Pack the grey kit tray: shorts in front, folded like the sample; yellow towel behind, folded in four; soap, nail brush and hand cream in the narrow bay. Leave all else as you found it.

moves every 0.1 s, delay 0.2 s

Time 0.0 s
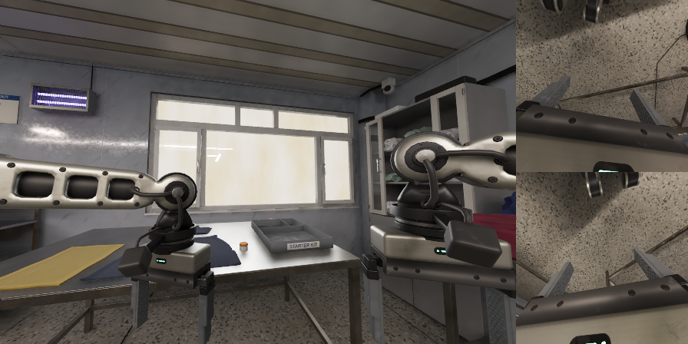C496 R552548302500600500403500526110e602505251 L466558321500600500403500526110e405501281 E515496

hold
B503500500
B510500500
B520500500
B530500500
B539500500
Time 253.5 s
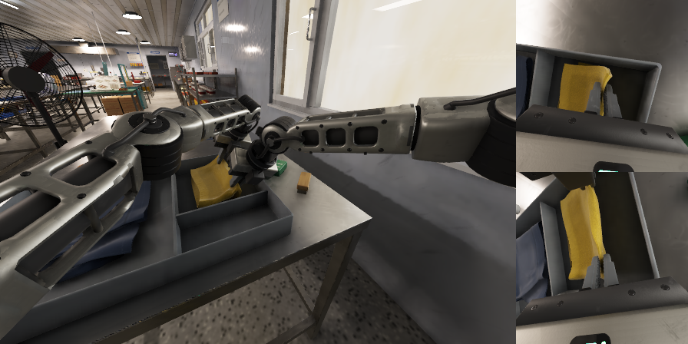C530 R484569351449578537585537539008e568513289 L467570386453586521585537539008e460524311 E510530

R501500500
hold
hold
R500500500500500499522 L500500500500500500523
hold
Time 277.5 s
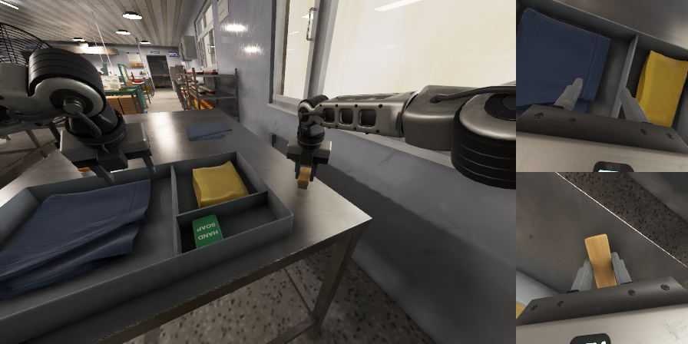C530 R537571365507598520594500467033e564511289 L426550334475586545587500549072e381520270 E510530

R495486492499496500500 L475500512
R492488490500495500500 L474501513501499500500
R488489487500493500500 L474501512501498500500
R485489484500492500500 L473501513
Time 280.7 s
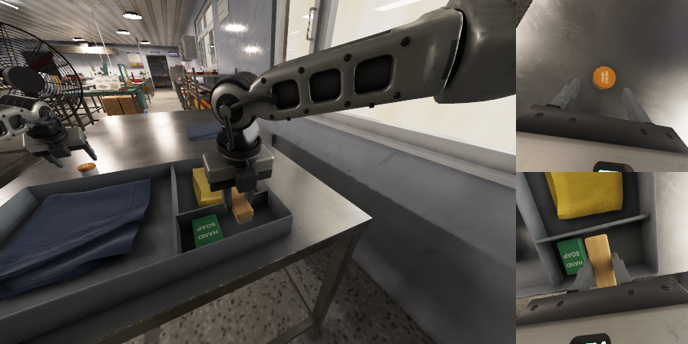C530 R489561320491598519591500542033e559494281 L350564377469583546582499557075e387525283 E510530

R500502500
R500504501
R500506501
R500506500
R499506500
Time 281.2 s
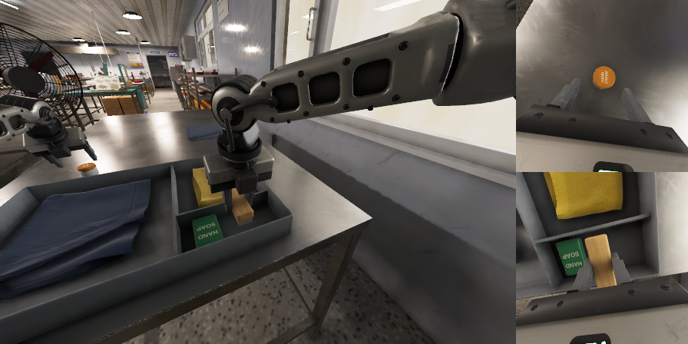C530 R489562320491598519591500542033e559494281 L350564377468583546582499557075e387525283 E510530

R499506501
R500506501
R501505500
R500505500
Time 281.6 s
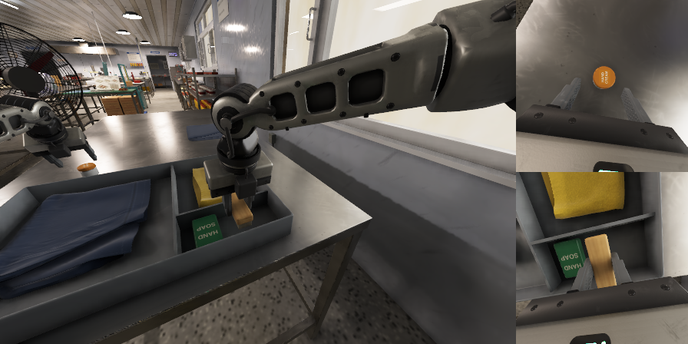C530 R489565320491598519591500542033e558495281 L350564377468583546582499557075e387525283 E510530

R500506500
R500506500
R500506500
R500506500
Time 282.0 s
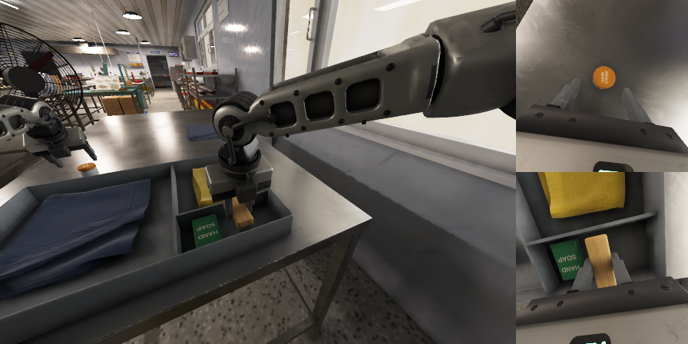C530 R489568320491598519591500542033e558496282 L350564377468583546582499557075e387525283 E510530

R500506500
R500505500
R500505501
R500506501
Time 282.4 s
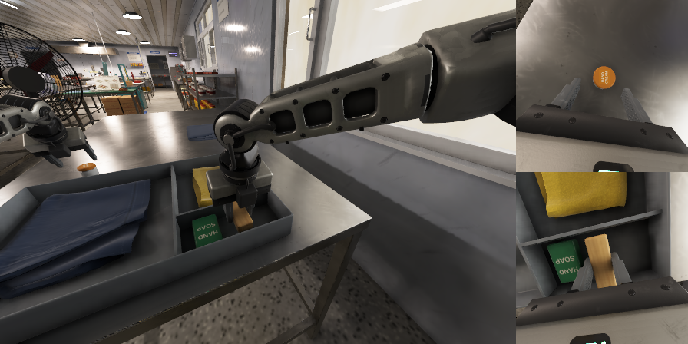C530 R489570320491598519591500542033e558497283 L350564377468583546582499557075e387525283 E510530

R499506500
R499506500
R500505500
R500505500
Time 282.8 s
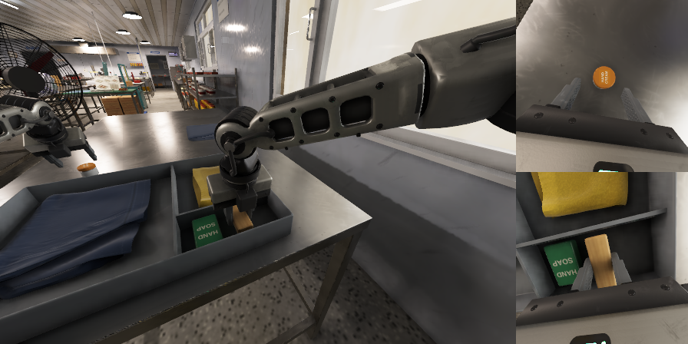C530 R489572321491598519591500542033e558498283 L350564377468583546582499557075e387525283 E510530

R500506500
R500506501500501500500
R500506501
R500506500
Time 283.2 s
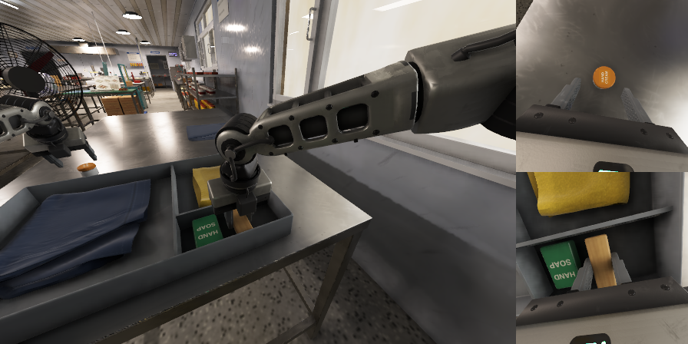C530 R489575321491598519591500542033e557499284 L350564377468583546582499557075e387525283 E510530

R500505500
R500503500
R500500500
hold
hold
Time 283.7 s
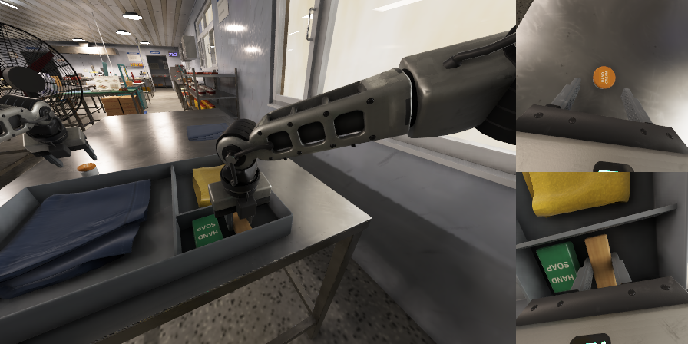C530 R489577321491598519591500541033e557500284 L350564377468583546582499557075e387525283 E510530

hold
hold
hold
R500500500500500500510
R500500500500500500509
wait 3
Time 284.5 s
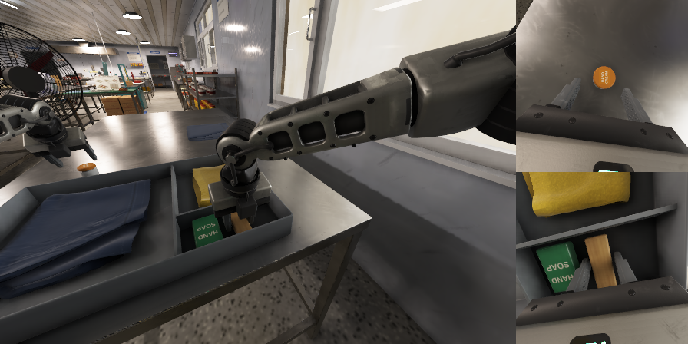C530 R489577321491598519591500541042e557500284 L350564377468583546582499557075e387525283 E510530

hold
R500495500
R500486500
R500477500
R500473500
R500472500
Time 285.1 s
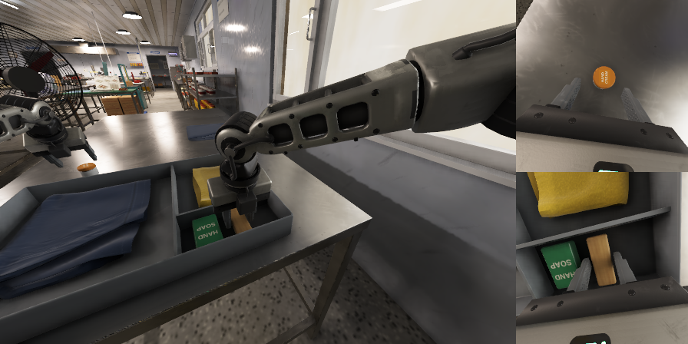C530 R489573321491598519591500541042e557499284 L350564377468583546582499557075e387525283 E510530

R500474500
R501477500500502500503
R504480500500505500500
R508482499500507500500
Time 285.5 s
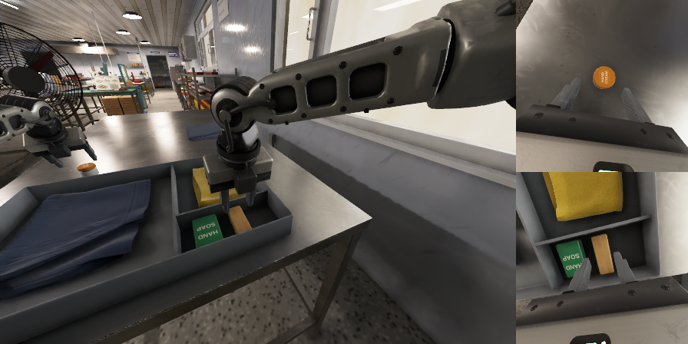C530 R489561321491598519591500541043e558495281 L350564377468583546582499557075e387525283 E510530

R513483498500508500500
R519483498500508500504
R524483497500509500500
R529484496499509500500
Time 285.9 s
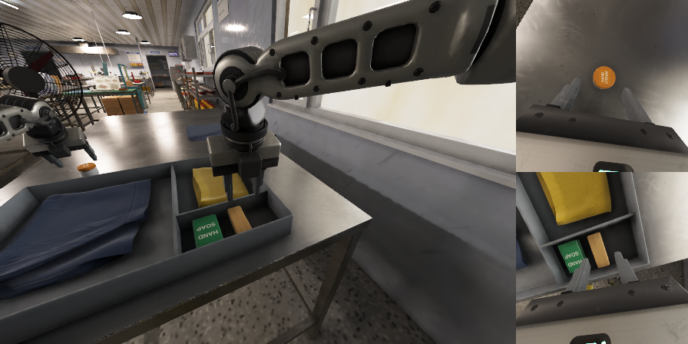C530 R495553320494598520595500530049e562490277 L350564377468583546582499557075e387525283 E510530

R534485495499508500500
R538487495500508500504
R542489494500508499500e531492481
R545490494500508499500e532494479
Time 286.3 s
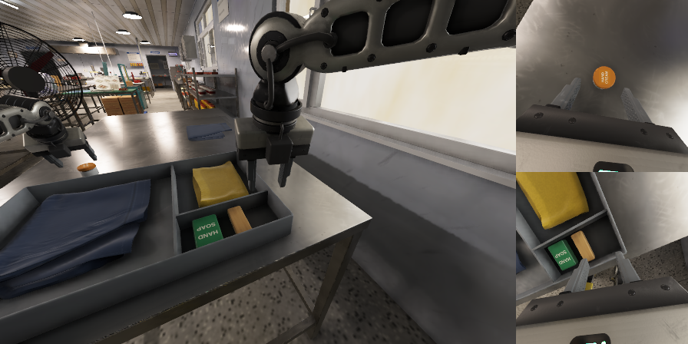C530 R508546318496598520598501518053e574486272 L350564377468583546582499557075e387525283 E510530

R547491493500508500500e535497479
R548493493500507500504e536501479
R549494493500507500500e534503478
R548496494499506499500
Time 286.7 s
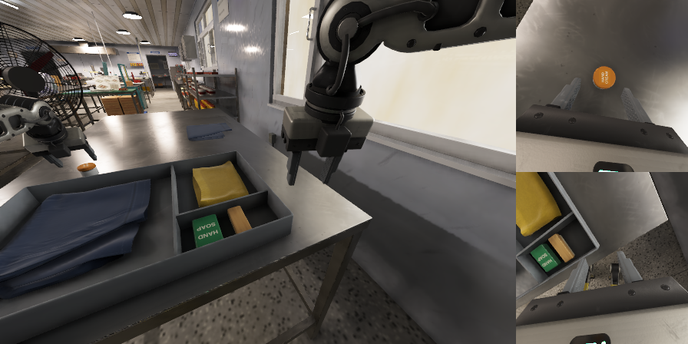C530 R526543316498598521600501508057e584485265 L350564377468583546582499557075e387525283 E510530

R546497494500506499500
R542498494500506500503
R538499494500505500500
R529499496
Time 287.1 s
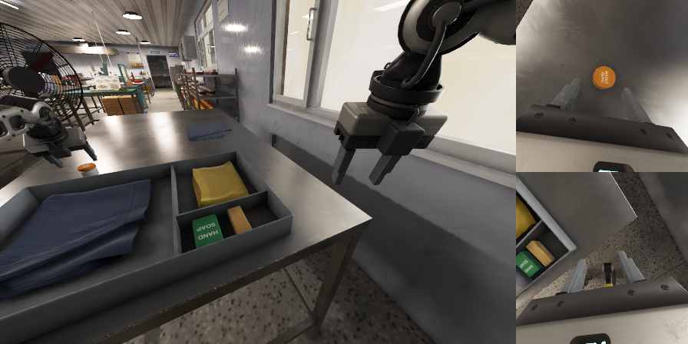C530 R548541313500598521600501497060e602488254 L350564377468583546582499557075e387525283 E510530

R515500498
R504500500499501500500
hold
R499500500
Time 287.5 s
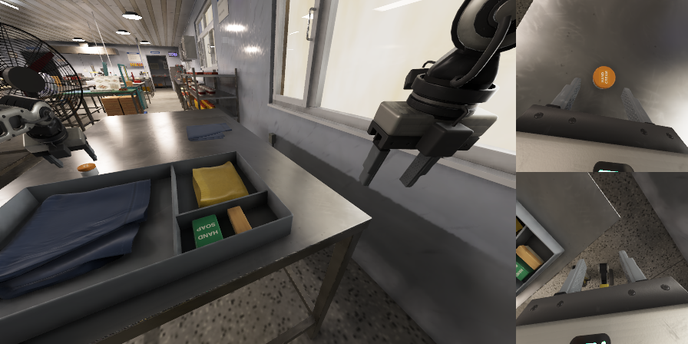C530 R555541312501598521600500495060e606491250 L350564377468583546582499557075e387525283 E510530

L500501501
L499503502
L498506503
L498507504
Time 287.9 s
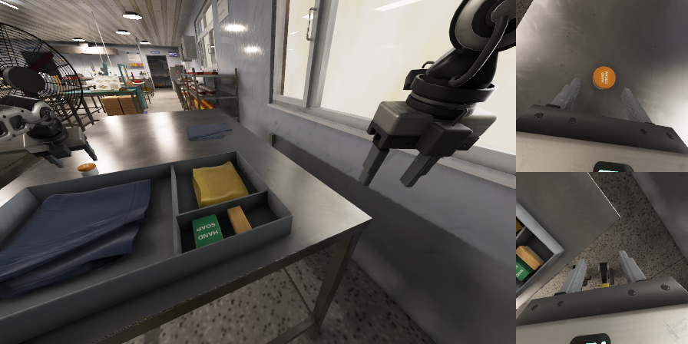C530 R555541312501598520600500494060e606491250 L350565378468583546582499557075e387525283 E510530

L497508505500500500497
L497510505
L497510506
L497510506
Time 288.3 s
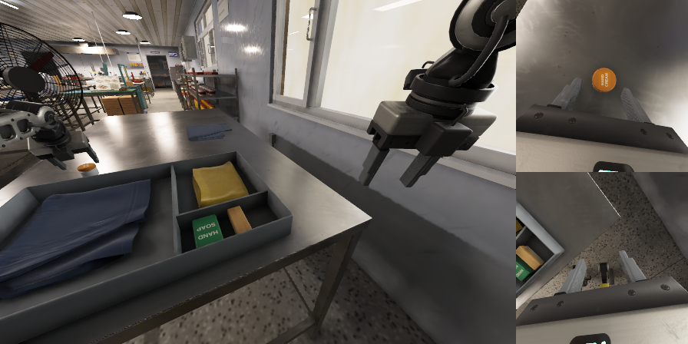C530 R555541312501598520600500494060e606491250 L348568379468583546582499557072e389526285 E510530

L497510506500500501500
L497510506
L497509506500500500497
L497509505500500500500
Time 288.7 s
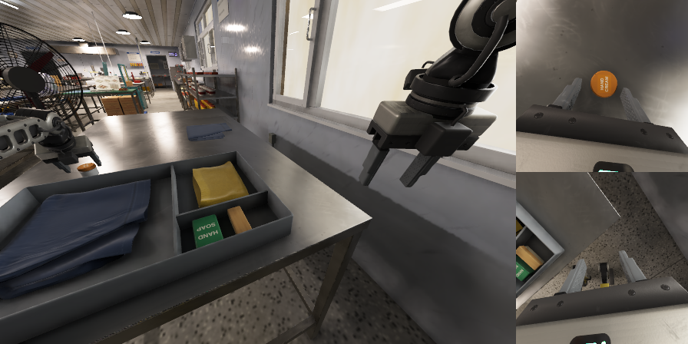C530 R555541312501598520600500494060e606491250 L347573382468583546582500557072e393529290 E510530

L497508505
L497507504
L499505503
L499502501
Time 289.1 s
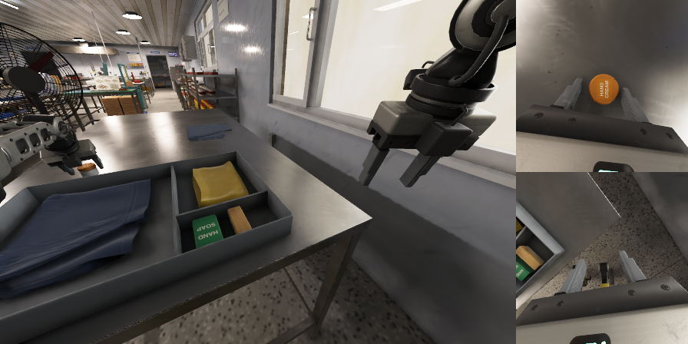C530 R555541312501598520600500494060e606491250 L346576384468583546582500557069e397531294 E510530

hold
hold
hold
L500500500500500500496
hold
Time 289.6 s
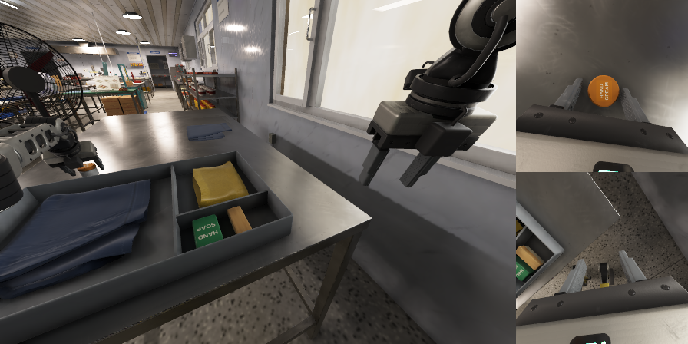C530 R555541312501598520600500494060e606491250 L346577384468583546582500557069e400532297 E510530

L500500500500500500496
hold
L500500500500500500496
hold
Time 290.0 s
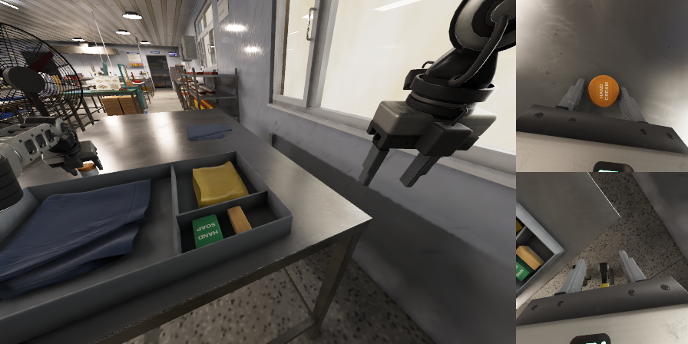C530 R555541312501598520600500494060e606491250 L346577384468583546582500557061e400532297 E510530

L500500500500500500496
hold
L500500500500500500496
hold
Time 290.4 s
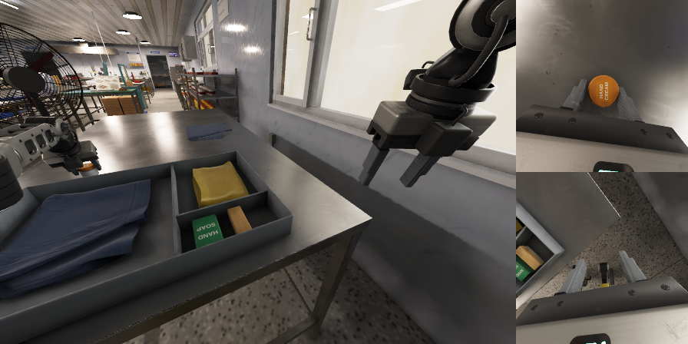C530 R555541312501598520600500494060e606491250 L346577384468583546582500557053e400532297 E510530

L500500500500500500496
hold
L500500500500500500496
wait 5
L502492497
L504485494
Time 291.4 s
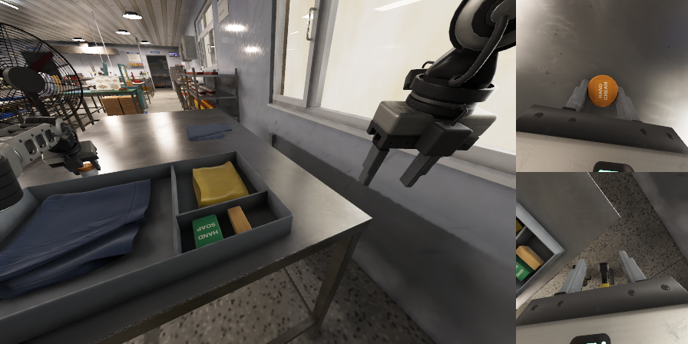C530 R555541312501598520600500494060e606491250 L346577385468583546582500557048e400532297 E510530

L506481491501501500500
L507481490
L509481489500501500500
L510481489500501500500
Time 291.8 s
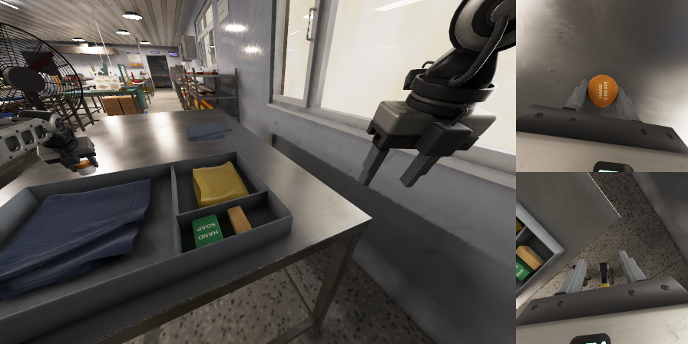C530 R555541312501598520600500494060e606491250 L347572382468582547582500557048e393528290 E510530

L512483489500502500500
L514486487500503500500
L518487487500505500500
L521487486500506500500
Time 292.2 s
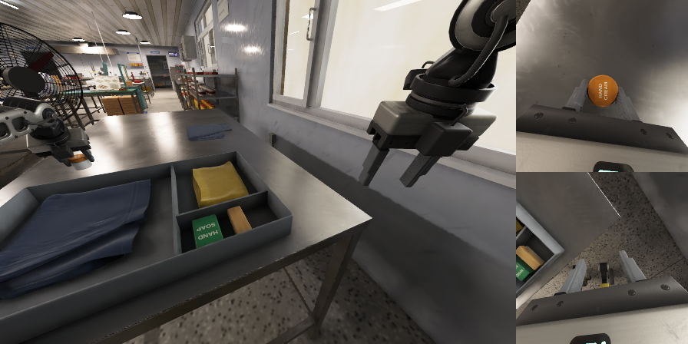C530 R555541312501598520600500494060e606491250 L352563377469582548584500554048e385525280 E510530

L525487486500506500500
L528488485499506500500
L531489485499506499500
L533490485500507499500
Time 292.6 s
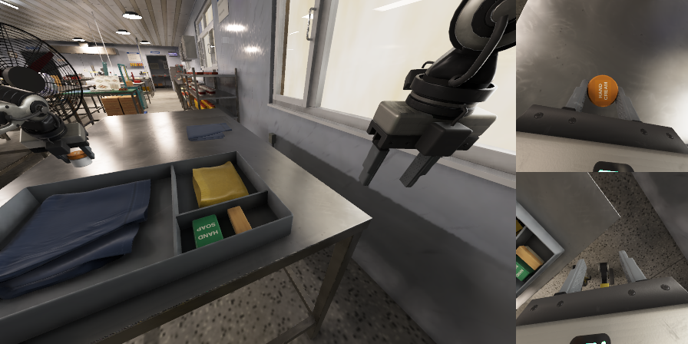C530 R555541312501598520600500494060e606491250 L360558372472582550588500548048e381525273 E510530

L534492484500507500500
L534494484500507500500
L535497485500509500500
L535499486499510499500
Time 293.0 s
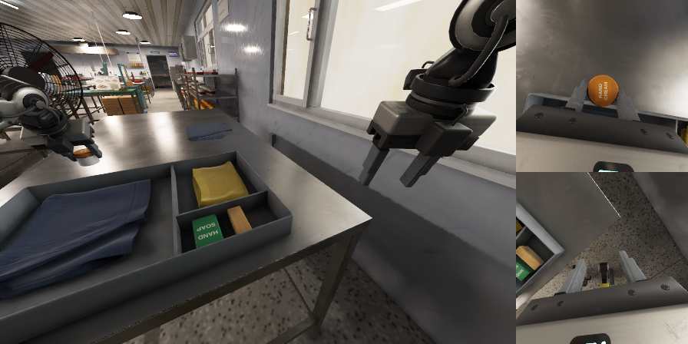C530 R555541312501598520600500494060e606491250 L376554364478582553592500539048e377528266 E510530

L536499486499512499500
L537499486500513500500
L538500485500513500500
L539500485500513500500
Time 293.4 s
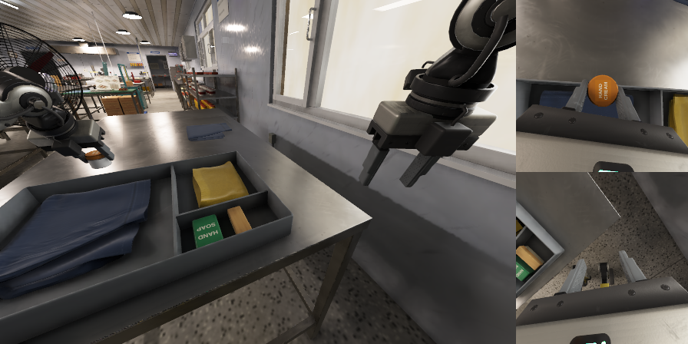C530 R555541312501598520600500494060e606491250 L391553358487582555597500524048e376530262 E510530

L540500486499513500500
L541499487499513500500
L542500487500513500500
L542500487500513499500e502495502
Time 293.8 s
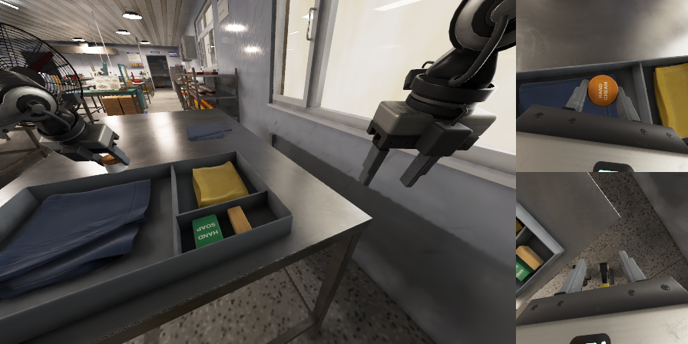C530 R555541312501598520600500494060e606491250 L408553352497582557600501505048e375530262 E510530

L541499487500513499500e502492503
L540498487500513500500
L540500488500513500500
L540501488500513500500
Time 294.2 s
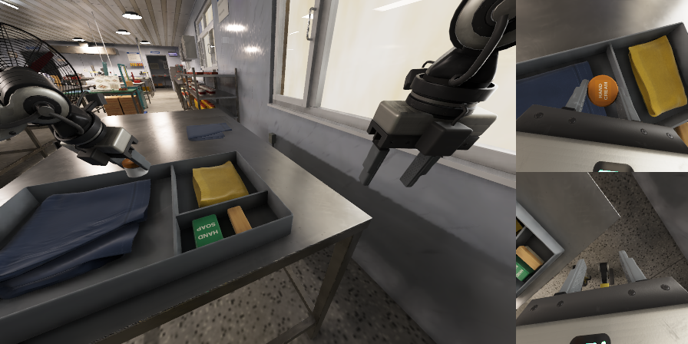C530 R555541312501598520600500494060e606491250 L423553347507582557599500488048e376528263 E510530

L539500489500514500500
L538499489500514500500
L537500490500513499500
L536500490500513499500
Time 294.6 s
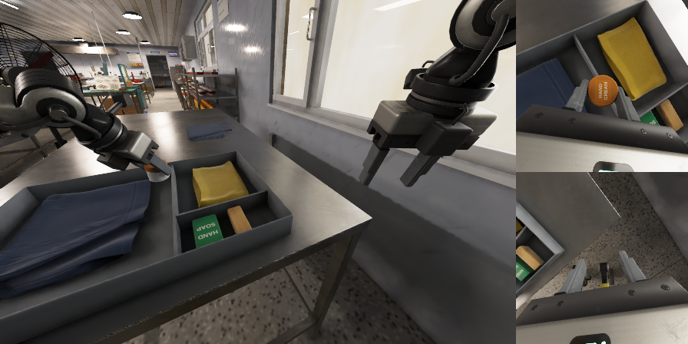C530 R555541312501598520600500494060e606491250 L442553342518582554594501467048e378524268 E510530

L535500491500514500500
L534501491500514500500
L533501492500513500500e510489513
L532501492500512500500e511488513
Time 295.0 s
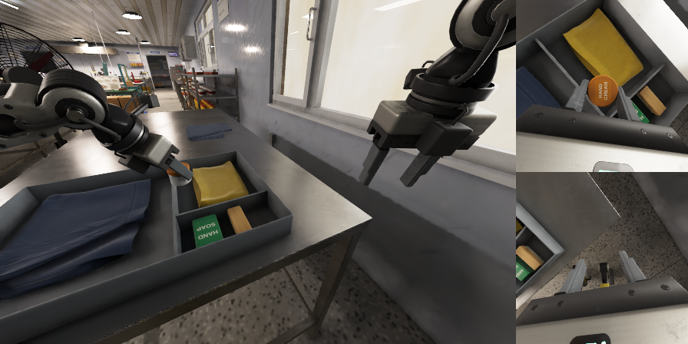C530 R555541312501598520600500494060e606491250 L457553338529582549586501449048e382521274 E510530

L531501492500512500500
L530501492500512500500
L529501493500512500500
L529502494500512500500
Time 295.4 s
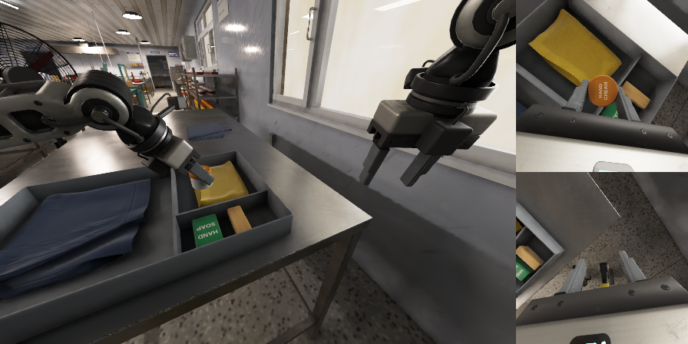C530 R555541312501598520600500494060e606491250 L469553335536582544577501436048e386517278 E510530

L528502494500511499500
L527502494500511499500
L525502494500510500500
L524502494500510500500e515493512
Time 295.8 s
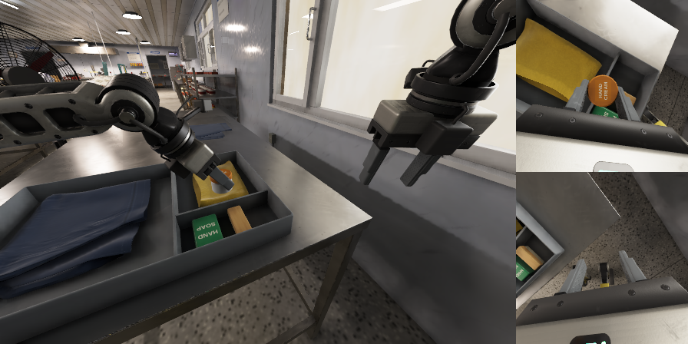C530 R555541312501598520600500494060e606491250 L483554331544582536563500422048e393515286 E510530

L523502494500509500500
L522503495500508500500
L521507496500507500500
L520509496500506500500
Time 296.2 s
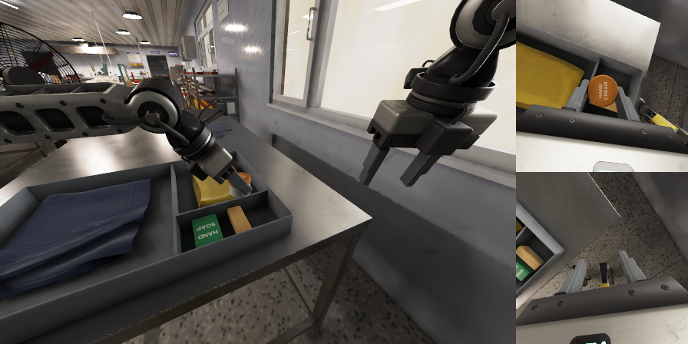C530 R555541312501598520600500494060e606491250 L492555329548582530553501415048e397513290 E510530

L518510496500506499500
L516509497500505499500
L509505498500503500500
hold
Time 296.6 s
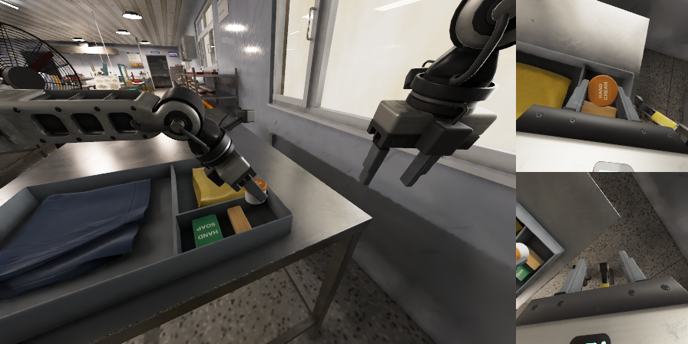C530 R555541312501598520600500494060e606491250 L501558328551582525544500410048e403513295 E510530

hold
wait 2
L500500500
L500503500
L500505500
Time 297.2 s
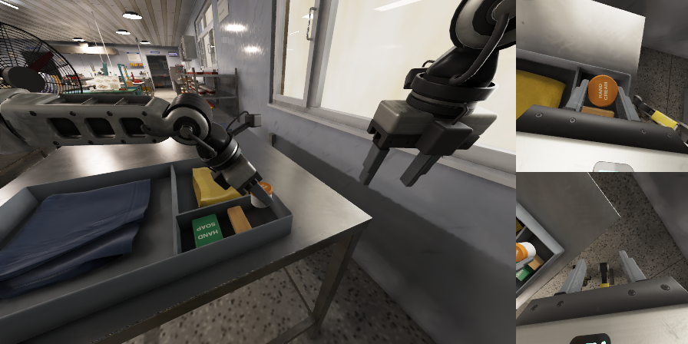C530 R555541312501598520600500494060e606491250 L503560327551582524542500409048e405513296 E510530

L500506500
L500506500
L500506500
L500506500
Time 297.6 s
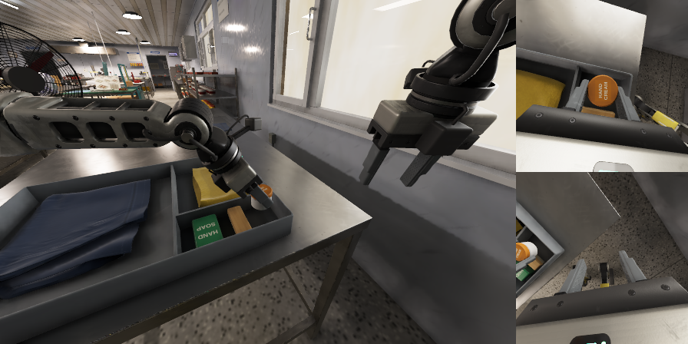C530 R555541312501598520600500494060e606491250 L503562327551582524542500409048e405514297 E510530

L500506500
L500505500
L500505500
L500506500
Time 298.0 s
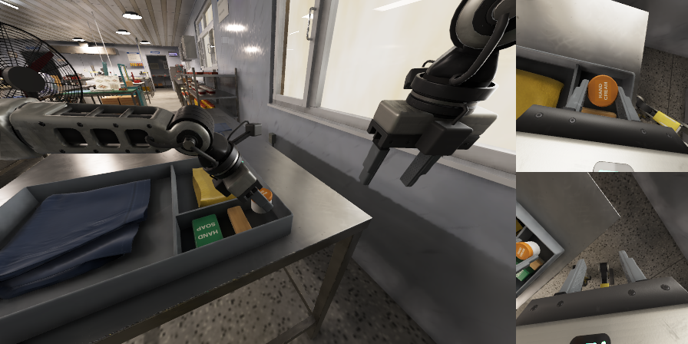C530 R555541312501598520600500494060e606491250 L503565327551582524542500409048e405515297 E510530

L500506500
L500505500
L500505500
L500506500
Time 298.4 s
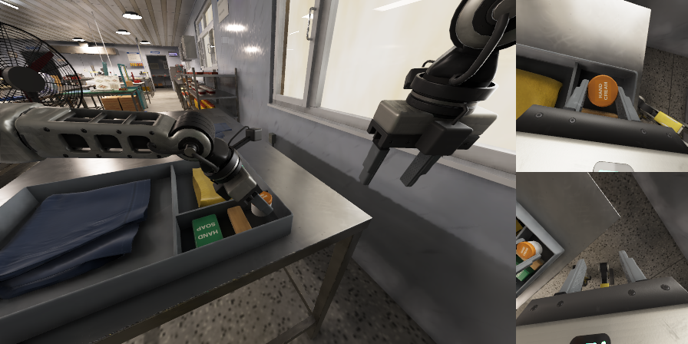C530 R555541312501598520600500494060e606491250 L503567327551582524542500409048e405516297 E510530

L500506500e500499500
L500506500
L500505500
L500506500
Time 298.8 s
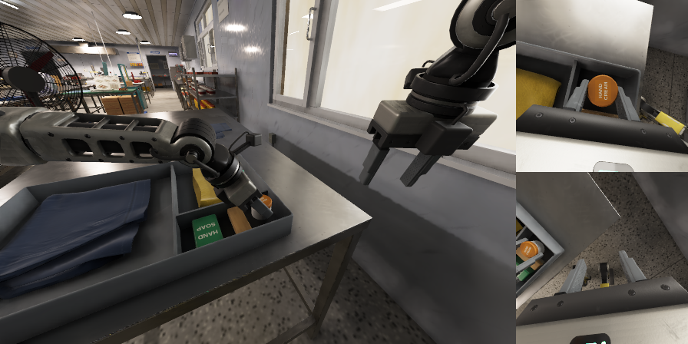C530 R555541312501598520600500494060e606491250 L503569327551582524542500409048e405517298 E510530

L500505500
L500505500
L500506500
L500506500
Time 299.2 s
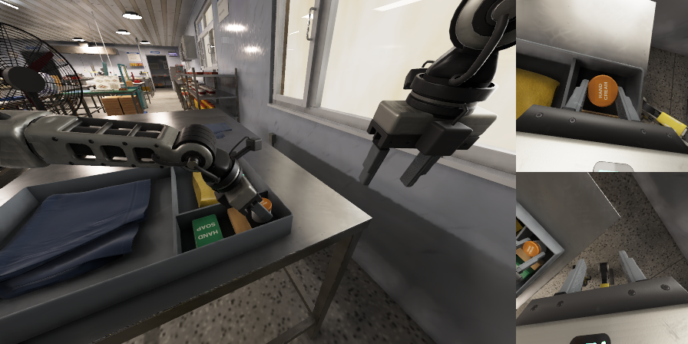C530 R555541312501598520600500494060e606491250 L503572327551582524542500409048e405517298 E510530

L500506500
L499505500
L500505500
L500505500
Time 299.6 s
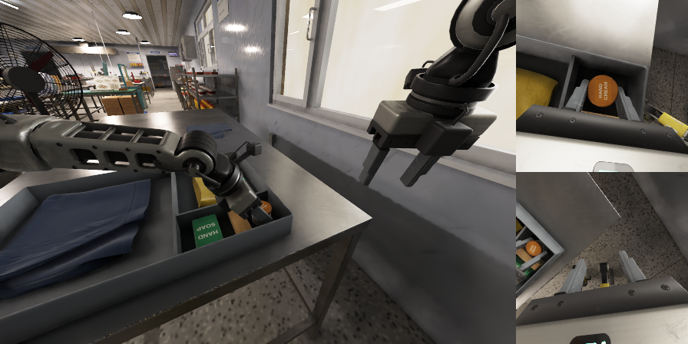C530 R555541312501598520600500494060e606491250 L503575327551582524542500409048e405519298 E510530

hold
hold
L500500500
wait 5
L500500500500500500510
hold
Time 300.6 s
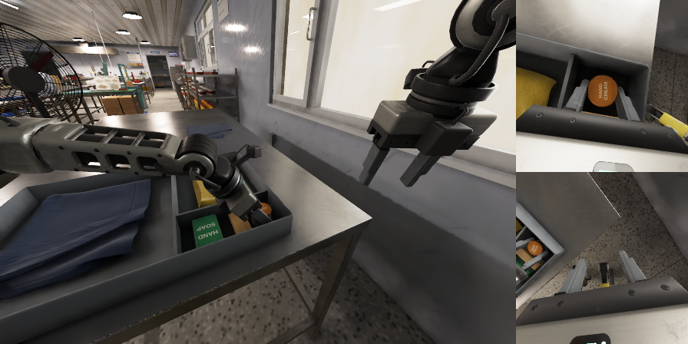C530 R555541312501598520600500494060e606491250 L503575327551582524542500409048e405519299 E510530

hold
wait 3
L499497500
L497491499
L495485498
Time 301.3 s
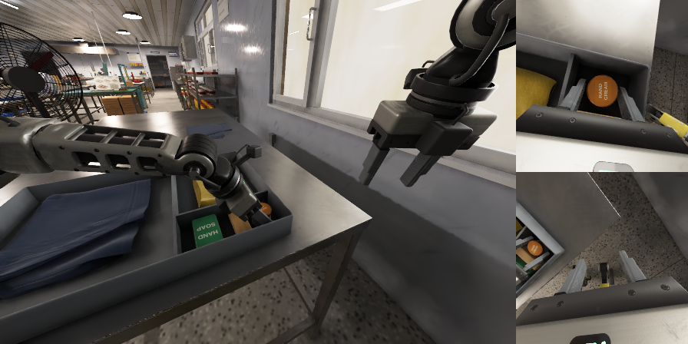C530 R555541312501598520600500494060e606491250 L503575327551582524542500409058e405519299 E510530

L494482497
L493481496
L492479496
L491478496
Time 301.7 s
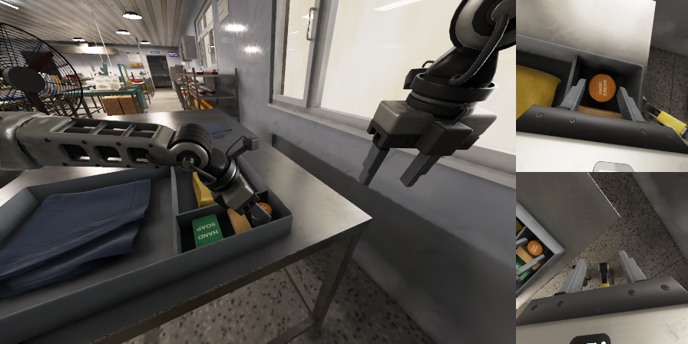C530 R555541312501598520600500494060e606491250 L502570326552582524542500409058e403518297 E510530

L489477496499498501500
L487477495499495501500
L486476495498493502500
L484477496498491502503
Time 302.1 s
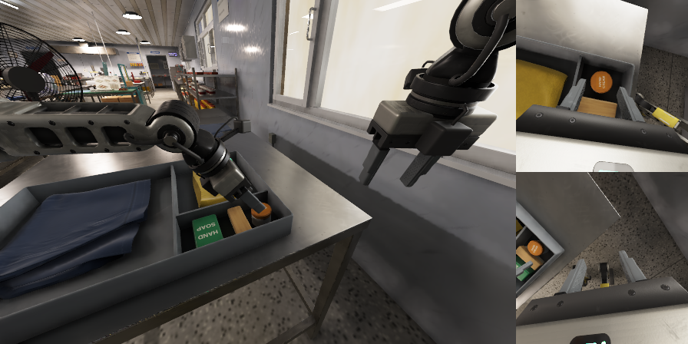C530 R555541312501598520600500494060e606491250 L498561325551583524543500410058e400515293 E510530

L482477497498490502500e493487487
L481477496498490503500
L480476496498490503500
L478477497498490502504
